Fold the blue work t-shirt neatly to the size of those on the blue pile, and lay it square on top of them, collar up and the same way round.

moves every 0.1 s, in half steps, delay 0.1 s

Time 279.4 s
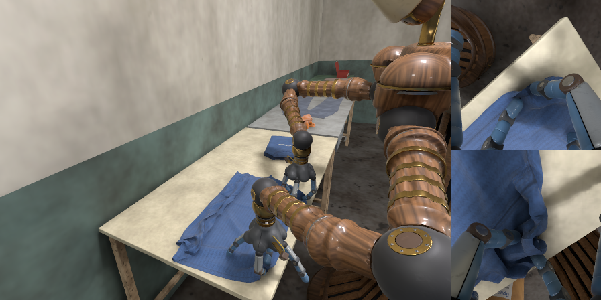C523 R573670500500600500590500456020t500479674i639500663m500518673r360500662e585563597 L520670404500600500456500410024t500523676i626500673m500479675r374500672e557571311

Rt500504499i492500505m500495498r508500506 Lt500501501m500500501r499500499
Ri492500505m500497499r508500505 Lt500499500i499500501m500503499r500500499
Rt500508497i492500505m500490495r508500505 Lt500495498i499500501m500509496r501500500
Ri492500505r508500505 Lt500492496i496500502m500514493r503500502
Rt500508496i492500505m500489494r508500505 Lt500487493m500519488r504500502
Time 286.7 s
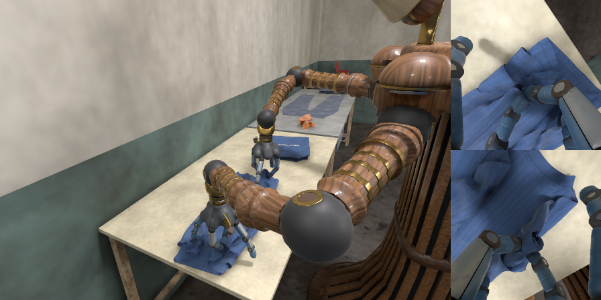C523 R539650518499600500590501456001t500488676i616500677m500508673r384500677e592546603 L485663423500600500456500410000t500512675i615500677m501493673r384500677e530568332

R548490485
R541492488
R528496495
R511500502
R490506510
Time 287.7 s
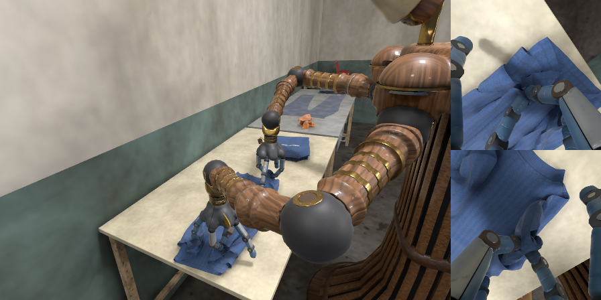C523 R541652520500600500590500456001t500488676i616500677m500508673r384500677e592548604 L485663423500600500456500410000t500512675i615500677m501493673r384500677e530569332

R478526512
R480530512
R483530509
R487526507
R493520505
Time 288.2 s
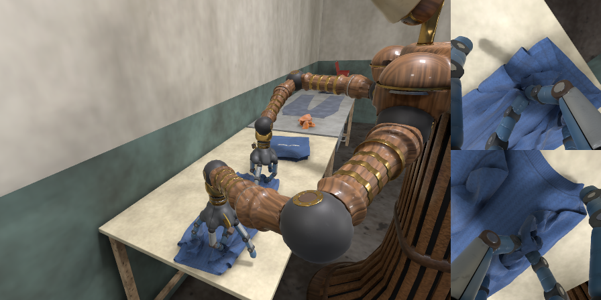C523 R534660523500600500590500456001t500488676i616500677m500508673r384500677e591554603 L485663423500600500456500410000t500512675i615500677m501493673r384500677e530569332

R499512504
hold
hold
hold
hold
R498500502
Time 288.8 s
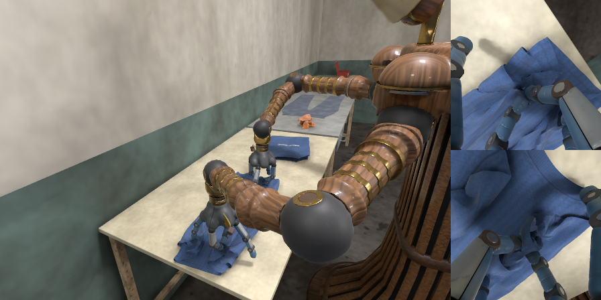C523 R533663523500600500590500456001t500488676i616500677m500508673r384500677e591555603 L485663423500600500456500410000t500512675i615500677m501493673r384500677e530569332

R496500503t500515490i505500498m500481487r495500497 L500500500t500485490i506500497m499518487r494500497
R494500503t500500497i516500491m500499498r483500491 L498500500t500500498i517500491m499500498r483500491
R495500505t500494502i527500483m500510505r483500490e493500493 L498500500t500507503i522500487m499489505r478500487
R495500505t500486503i523500484m500519506r481500487e495498495 L498500500t500514503i520500487m499480506r480500487
R495502505t500489504i514500489m500516506r485500489 L498500500t500511504i515500489m500483507r485500488
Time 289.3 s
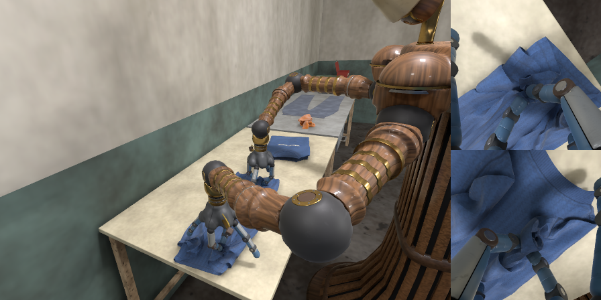C523 R531663524500600500590500456017t500480678i641500662m500517677r366500667e590555602 L484663423500600500456500410016t500519678i637500665m500483677r363500665e530569332

R495502505t500490501m500513502r488500491 L498500500t500509502i509500492m500487503
R495498505500500500500t500490500m500511500 Lt500510500i504500496m500489500
R498492502t500491500m500510500 L502492502t500510499i503500497m500490499r497500497
R500486502 L502486502t500507500i505500496r497500497
R500476502m500503500 L502474500r497500497
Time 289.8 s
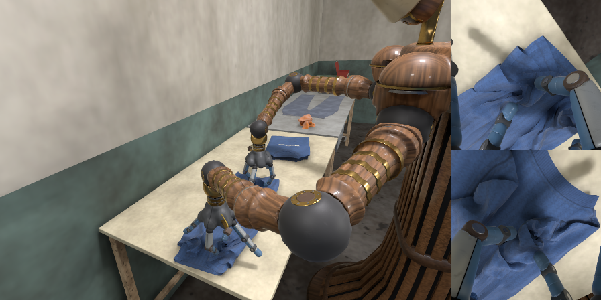C523 R530662525500600500590500456050t500465679i646500658m500535679r354500658e590555602 L483662423500600500456500410050t500535679i643500660m500465678r360500663e530568332

R500468502 L500466500i503500497r497500497
R500464502 L500464500r494500494
R500464502e500478498 L502464502
R500464502e500478498 L500464502
R500466502e500484498 L500466500
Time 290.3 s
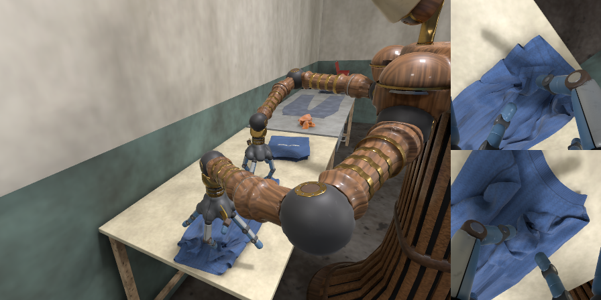C523 R529653525500600500590500456051t500464679i646500658m500536679r354500658e591549603 L483653423500600500456500410052t500536679i646500657m500464679r360500663e530563331

R500474502e500488498 L502472500
R502482500 L502480502
R502490500 L502490502
hold
hold
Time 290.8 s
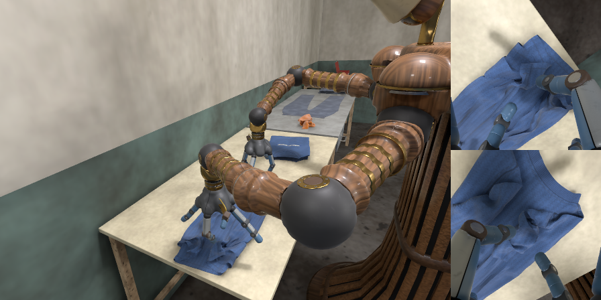C523 R529649525500600500590500456051t500464679i646500658m500536679r354500658e592546603 L482649423500600500456500410052t500536679i646500657m500464679r360500663e530561331

hold
R507500503t500504500m500498500 L503498506500502500500t500496499m500502500
R511504506t500506500m500495500 L503498514500504500500t500494499m500504500
R518508511 L501496524500508500500t500495500m500504500e478498525
R525510516t500502499m500499499 L499496535500510500500m500504500e473496530
R532512518t500505498i498500502m500494498r501500501 L497498547500514500500t500496498i498500502m500507497r495500495
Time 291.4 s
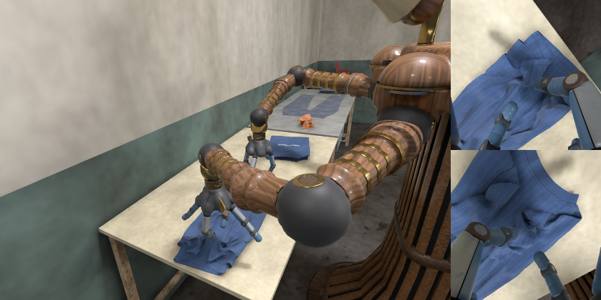C523 R532650527500600500590500456042t500470679i646500658m500531679r354500658e594547605 L482649427500600500452500412043t500530679i646500657m500468679r360500663e526561335

R536516518t500501500i501500500m500498500r500500499 L497498558500520500500t500499500i500500501m500501500r494500495
R536516520t500499501m500499501 L497496570500524500500t500497499i499500501m500503499
R538516519r498500498 L497496580500526502500t500493497i496500503m500509496r499500499
R537516522r495500496 L498496586500528502500t500502501i500500499m500499501r497500497e451502574
R536516520e523502516 L498496588500530500500t500504502i505500496r498500498e453496576
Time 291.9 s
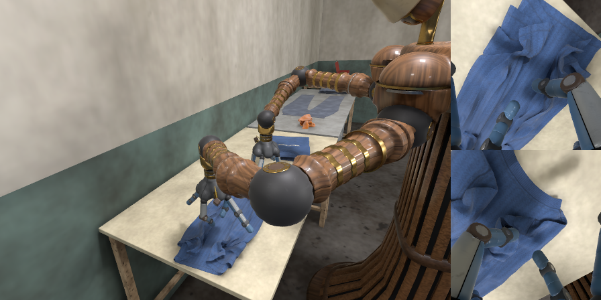C523 R541655532500600500590500456040t500471679i645500658m500530679r357500661e602549611 L481649446500600500434500425029t500524676i641500662m500476676r357500660e515562351

R538516519r498500498 L500496587500530500500i508500493
R536514520 L502498587500530502500i505500496m500498501
R532514516 L504498585500530502500i503500497
R527512513 L506498584500530502500i500500499e469504581
R522508510 L508498584502530502500e473502581
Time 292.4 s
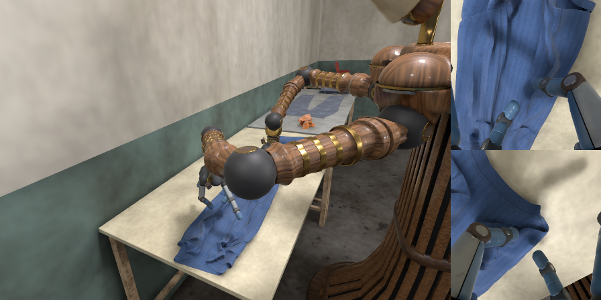C523 R550659537500600500590500456040t500470679i645500658m500530679r354500658e608550615 L481648470500600499415500447039t500530679i646500658m500470679r355500658e505562372

R514504508 L510498584502530500500e476500578
R507502503 L511498581502530500500
L513496581500530502500
L517496580500530502500i500500501
L519498578502530502500e490506575
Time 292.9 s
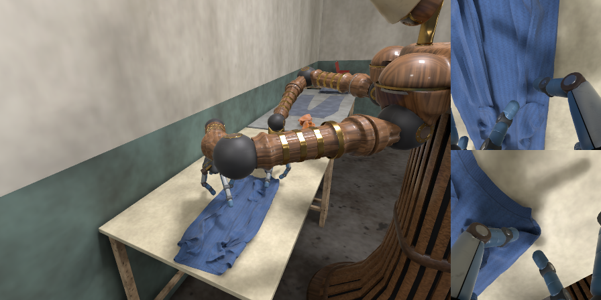C523 R552660538500600500590500456040t500470679i645500658m500530679r354500658e610550615 L484648493500600499403500475040t500530679i646500657m500470679r355500658e500563394

L520500576502528502500i500500501e492502577
L524500575502526500500e495504578
L526500574502524500500e498510576
L526502574500522502500e502510573
L528508574500520502500i502500498e504510577
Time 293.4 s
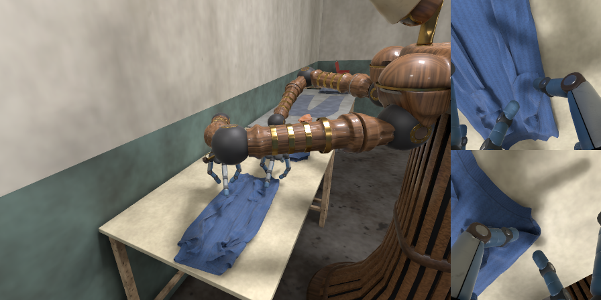C523 R552660538500600500590500456040t500470679i645500658m500530679r354500658e610550615 L490648515501600499400501500040t500530679i644500659m500470679r355500658e499563414

L528512574502520502500e507512578
L528514572502522502500e510516573
L528516570502522500500e513514577
L530520572502520500500i503500497
L530520572502520502500
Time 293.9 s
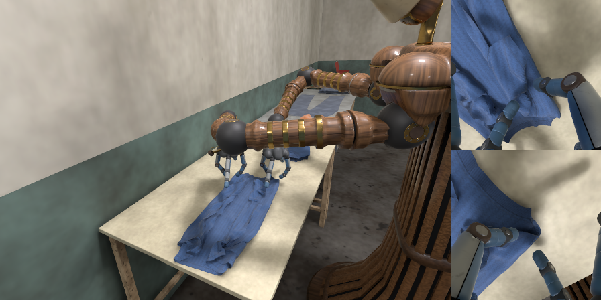C523 R552661538500600500590500456040t500470679i645500658m500530679r354500658e610550615 L497653536501600499402501521040t500530679i644500660m500470679r355500658e502566435

L529520568500520502500
L528520564500518502500e524514573
L527520556502516502500e523514559
L523516547502514502500e522514549
L519512535502512502500e518510543
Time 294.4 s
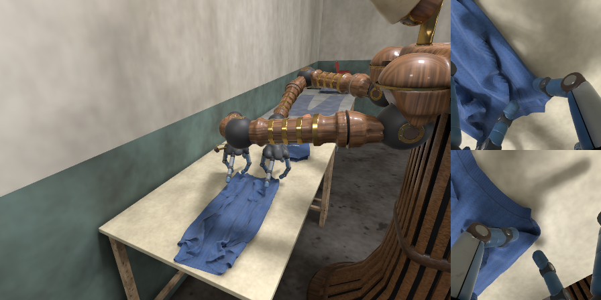C523 R552660538500600500590500456040t500470679i645500658m500530679r354500658e610550615 L505659554500600499408501538040t500530679i644500660m500470679r355500658e509570453

L515510528502508502500
L509504517502504500500
L508502509502504500500
hold
hold
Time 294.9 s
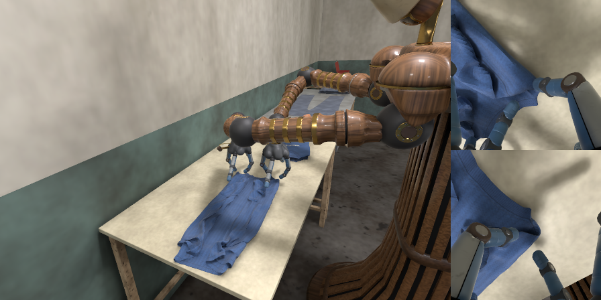C523 R552661538500600500590500456040t500470679i645500658m500530679r354500658e610550615 L508661560500600500410500544040t500530679i644500660m500470679r355500658e511571457

hold
hold
hold
R499498496 L499498496
L499500494
R501498496
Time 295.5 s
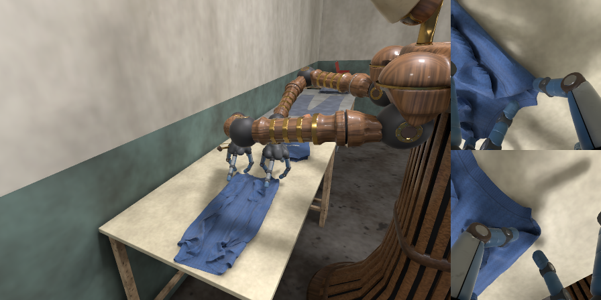C523 R552660538500600500590500456040t500470679i645500658m500530679r354500658e609550615 L508662560500600500410500544040t500530679i644500660m500470679r355500658e511572457

hold
hold
L502502498
L499508496
L499516496
L499522494
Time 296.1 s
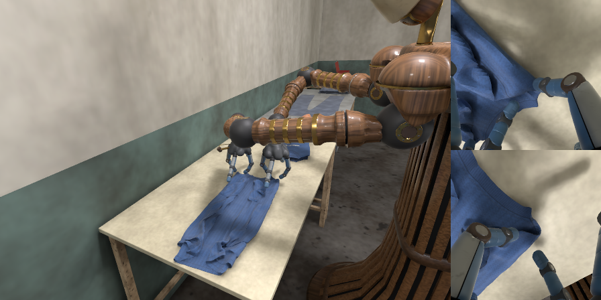C523 R552660538500600500590500456040t500470679i645500658m500530679r354500658e609550615 L508663559500600500410500544040t500530679i644500660m500470679r355500658e511573457

L501524494
L499522494
L499518494
L501512496
L501506496
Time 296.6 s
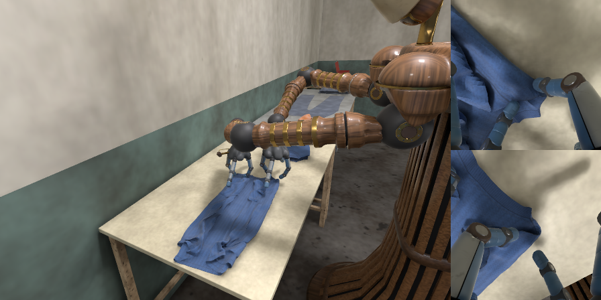C523 R552660538500600500590500456040t500470679i645500658m500530679r354500658e609550615 L507669559500600500410500544039t500530679i644500660m500471678r355500658e511576456

Lt500498500i502500498m500501501
Lt500495498m500504499r501500501
Lt500491495i498500502m500511495r506500505
Lt500489494i494500505m500515493r508500506
Lt500490496i492500506m500513494r508500506
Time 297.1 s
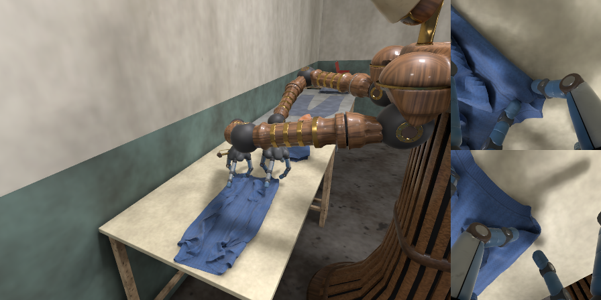C523 R552661538500600500590500456040t500470679i645500658m500530679r354500658e609550615 L507670559501600500410501544024t500522675i641500662m500479675r358500661e512577456

Lt500490495i492500506m500515492r508500506
Lt500493497i495500504m500510495r508500505
Lt500496499i498500501m500505498r508500505
Lr508500505
Li498500501m500503499r508500505
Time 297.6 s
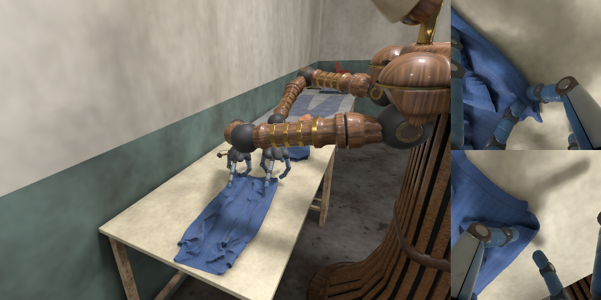C523 R552660538500600500590500456040t500470679i645500658m500530679r354500658e609550615 L507670558500600500410500544004t500514673i630500670m500490670r371500669e511577456

Lt500494498i495500503m500506498r508500505
Lt500495498i494500504m500505499r509500504
Lt500493497i494500503m500507497r507500503
Lt500493497m500507497r505500502
Lt500488494m500513492
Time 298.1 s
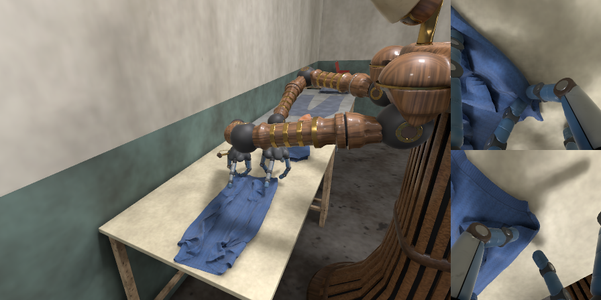C523 R552660538500600500590500456040t500470679i645500658m500530679r354500658e609550615 L507670558500600500410500544003t500513674i625500673m500491671r383500676e511577456

Lt500488493i495500502m500515491
Lt500484490i494500503m500520486
Lt500484489i494500503m500522485
Lt500483489i494500503
Lm500522484
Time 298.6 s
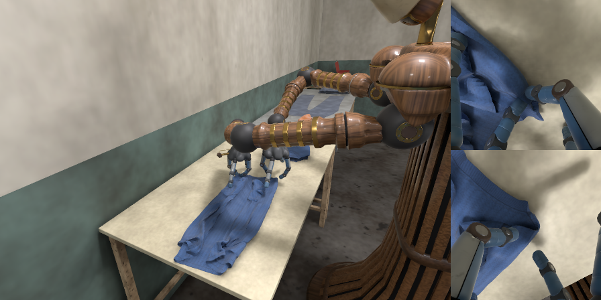C523 R552660538500600500590500456040t500470679i645500658m500530679r354500658e609550615 L507670558500600500410500544001t500512675i620500675m500491672r384500677e512577456

L504500497i495500502
L507498495
L511496494
L513496493e500498498
L511494492e498494500
L511494492
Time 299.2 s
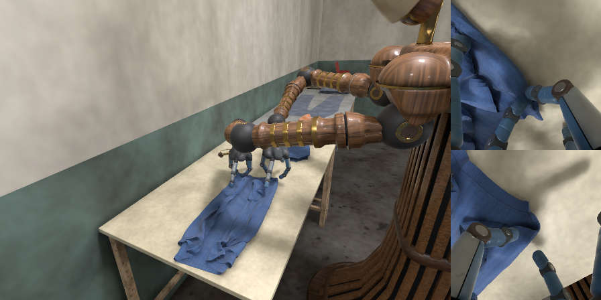C523 R552660538500600500590500456040t500470679i645500658m500530679r354500658e609550615 L509669558500600500410500544001t500512675i617500676m500491672r384500677e511575455

L509496494
hold
hold
hold
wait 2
R500504498
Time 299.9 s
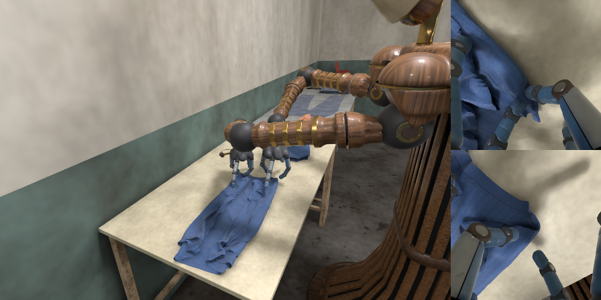C523 R552660538500600500590500456040t500470679i645500658m500530679r354500658e609550615 L510669557500600500410500544001t500512675i616500676m500491672r384500677e510575455

R500512498
R498520498
R496524501
R498528500
R498528500
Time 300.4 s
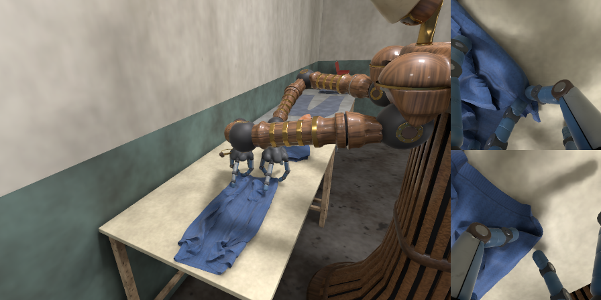C523 R551667538500600500590500456040t500470679i645500658m500530679r354500658e609554615 L510669557500600500410500544001t500512675i616500676m500491672r384500677e510575455

R498520500
R500512500e493506495
hold
R502504498t500501500m500498500
Rt500503499i500501500m500494498r501500501
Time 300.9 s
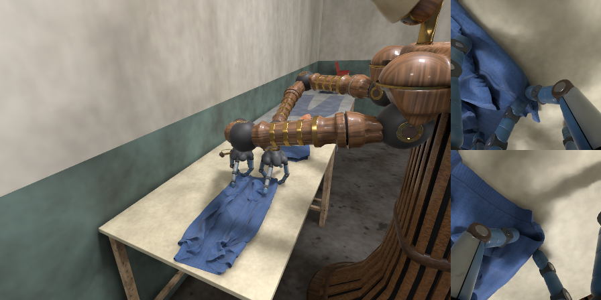C523 R551669539500600500590500456038t500472678i645500658m500529679r354500658e608556615 L510669557500600500410500544001t500512675i616500676m500491672r384500677e510575455

Rt500508496i497500503m500487494r506500505 L504498497
Rt500513493i494500505m500479489r507500506
Rt500517491i491500507m500475485r508500506 L504498497
Rt500516491i492500506m500478486r508500506 L504498497
Rt500511494i492500506m500486491r508500506 L506498497
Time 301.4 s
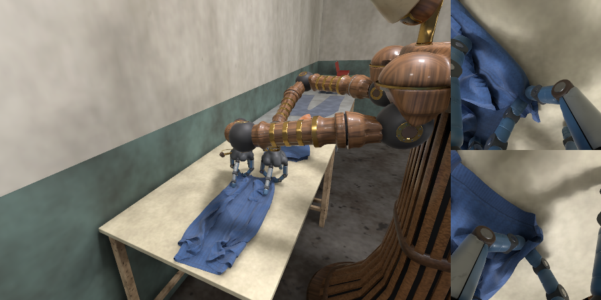C523 R551670539500600500590500456001t500487671i637500665m500507668r364500665e608556615 L511669557500600500410500544001t500512675i616500676m500491672r384500677e510575455

Rt500511494i492500505m500487492r508500505
Rt500512493i492500505m500485491r508500505 L504498497
Rt500514493i492500505m500485493r508500505 L504498497
Rt500513494i492500505m500488495r508500505 L506498497
Rt500512495i493500504m500490496r508500504
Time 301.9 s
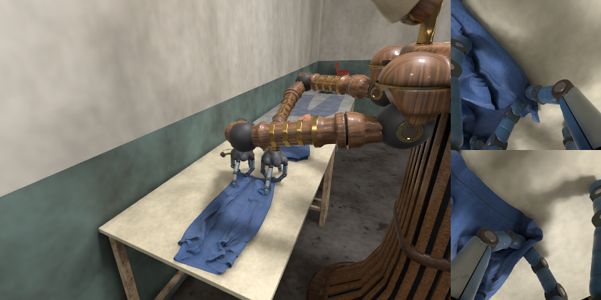C523 R551670539500600500590500456000t500486675i624500673m500506670r376500673e608556615 L512669557500600500410500544001t500512675i616500676m500491672r384500677e510575455

Rt500510497m500493499 L503498495
Rt500511496m500491498
Rt500518490m500480488r502500501
Rt500522486i499500500m500475482r502500501
Rt500522485m500474481r503500501
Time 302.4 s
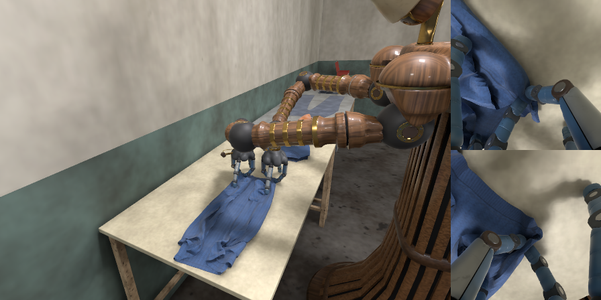C523 R551670539500600500590500456000t500488677i619500676m500508674r381500676e608556615 L512669557500600500410500544001t500512675i616500677m500491672r384500677e510575454

Rt500522485i498500501r503500501
Ri497500501m500474480
hold
Ri497500501
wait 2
R502500500 L502496500
R502496500 L502494502
R501490504 L501490504
R501484506r501500501 L501486506
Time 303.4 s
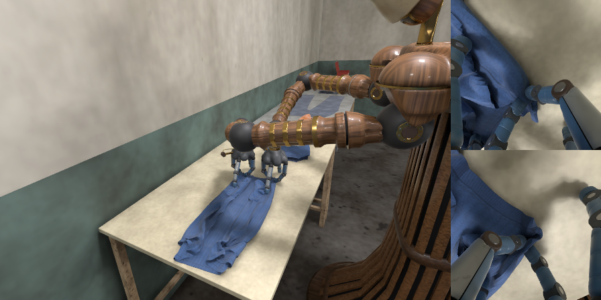C523 R551669539500600500590500456000t500488677i615500677m500508674r384500676e609555615 L512668557500600500410500544001t500512675i616500677m500491672r384500677e510575455

R504478509 L504482511
R507476513 L509480515
R510478519 L510480519
R510482520 L510484520
R512486520 L512486522
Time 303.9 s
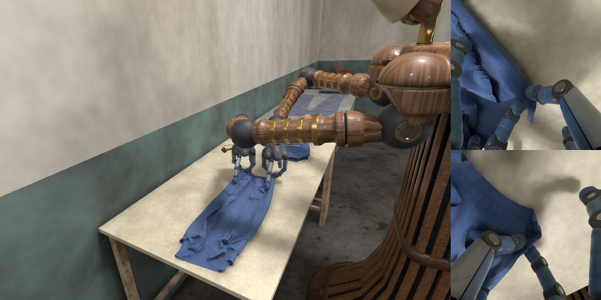C523 R553663544500600500590500456000t500488677i615500677m500508674r384500677e614551618 L514663562500600500410500544001t500512675i616500677m500491672r384500677e512573459

R513488524 L515486524
R513488528 L513486528
R516488530e529484513 L516488530e520490539
R519490533e529482511 L519490533e522490541
R519490535 L519490535e526502542
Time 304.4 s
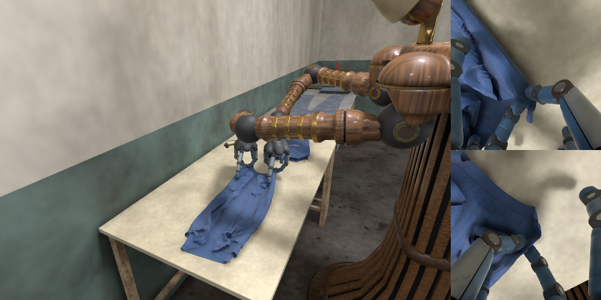C523 R557660553500600500590500456000t500488677i615500677m500508674r384500677e622546621 L518660571500600500410500544001t500512675i616500677m500491672r384500677e517571468

R519492537 L519490537e529504543
R520494539 L520492539
R519496535 L521496535
R515496528 L517496527
R510498519 L509496517
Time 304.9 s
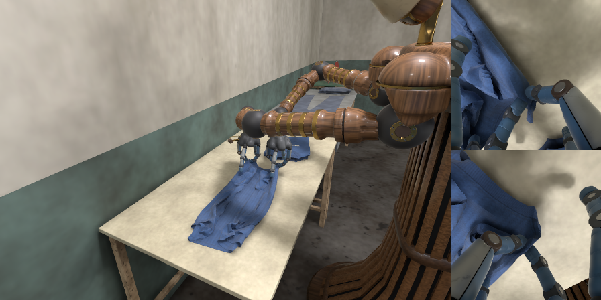C523 R562659563500600499590500456000t500488677i615500677m500508674r384500677e633544624 L523659581500600500410500544001t500512675i616500677m500491672r384500677e524571478

R506498511 L506498509
hold
hold
hold
hold
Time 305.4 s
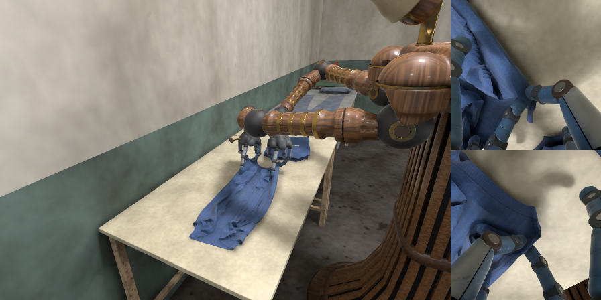C523 R562659565500600500590500456000t500488677i615500677m500508674r384500677e635543625 L524659583500600500410500544001t500512675i616500677m500491672r384500677e525571479

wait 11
R502496498 L502494498
R501492496 L502490498
R499484494 L499484496
R499478492 L499478492
R498472490 L498470488
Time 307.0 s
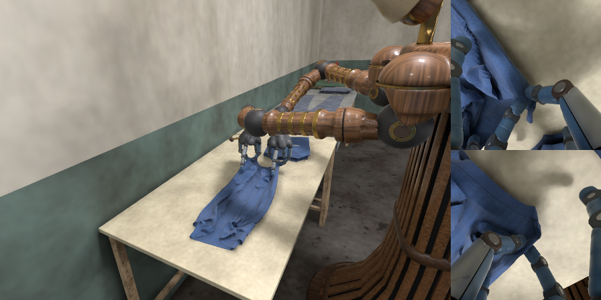C523 R562657564500600500590500456000t500488677i615500677m500508674r384500677e635542625 L524657583500600500410500544001t500512675i616500677m500491672r384500677e524570479

R495466487 L495466487
R495462483e488476492 L493462483e493478493
R494460477 L492458479
R488458472 L488456472
R485458466 L485458466
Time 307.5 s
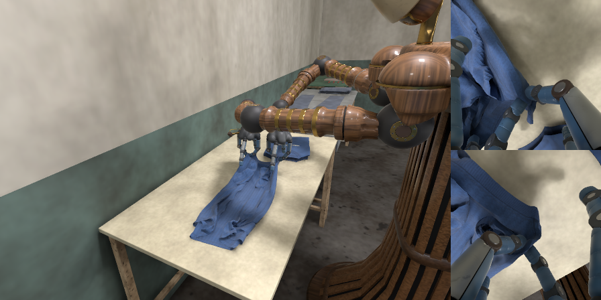C523 R560647560500600500590500456000t500488677i615500677m500508674r384500677e632535623 L522647579500600500410500544001t500512675i616500677m500491672r384500677e519564473

R482460459 L482460459
R479464453e458486482 L479464453e477480464
R478472449e453488478 L476470448e476482462
R476478448e451496479 L475478446e478490459
R477486445e449504479 L478486447e478496459
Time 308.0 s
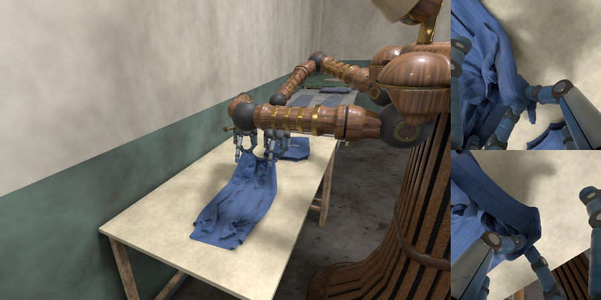C523 R554638548500600500590500456000t500488677i615500677m500508674r384500677e621531618 L516638567500600501410500544001t500512675i616500677m500491672r384500677e512559460

R478492447e449506477 L478490447e480498459
R478496447e448508475 L476494448e482500459
R475494446e446508472 L475496446
R475494444 L477496443
R477496443 L477496443
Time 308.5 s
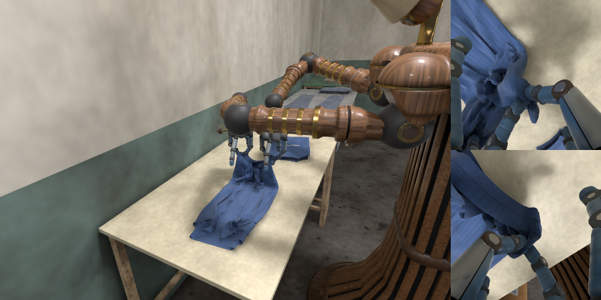C523 R547636534500600500590500456000t500488677i615500677m500508674r384500677e606532610 L509636552500600501410500544001t500512675i616500677m500491672r384500677e505558446

R477498443 L475496444
R475496444e449506465 L475496444e487498456
R477496445e450504463 L475498446e489496455
R477498445e452508462 L475498446
R477500445e454512462 L475500444
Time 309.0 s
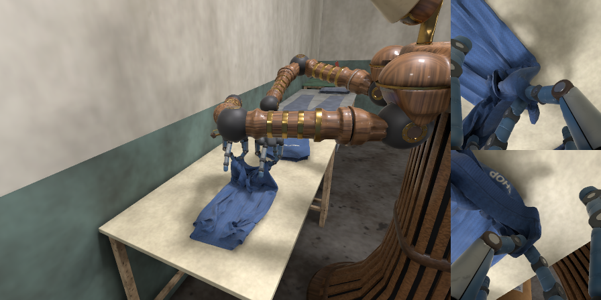C523 R540636519500600500590500456000t500488677i615500677m500508674r384500677e592533601 L501636537500600501410500544001t500512675i616500677m500491672r384500677e501557431

R475500446e456514464 L475500446
R475502446e456512460 L478500447
R476504448 L478502447
R478504447 L477504445
R477504445 L475506446
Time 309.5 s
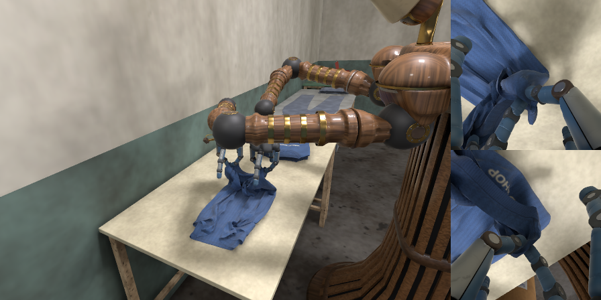C523 R533637504500600500590500456000t500488677i615500677m500508674r384500677e580536589 L494637522500600501410500544001t500512675i616500677m500491672r384500677e499558417

R478504447e461516455 L476506448e496502460
R478506447e465510458 L478506447e500498459
R478506447e465516454 L478504447
R478506447e467516455 L478504447
R478506447e469516455 L476506450
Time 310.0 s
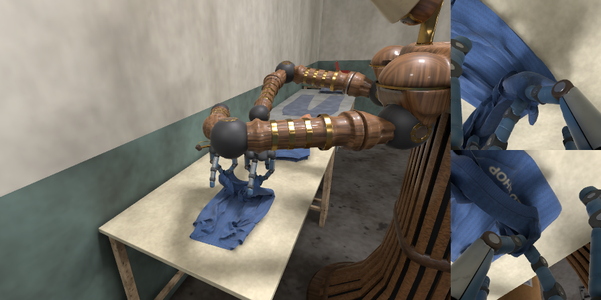C523 R525639489501600500590500456000t500488677i615500677m500508674r384500677e570539577 L487639508500600500410500544001t500512675i616500677m500491672r384500677e499558403

R478506449e471516455 L478506449
R478504449e473516454 L478506449
R478504447e475514454 L478504447
R480506447 L478504447
R480506449 L478504449
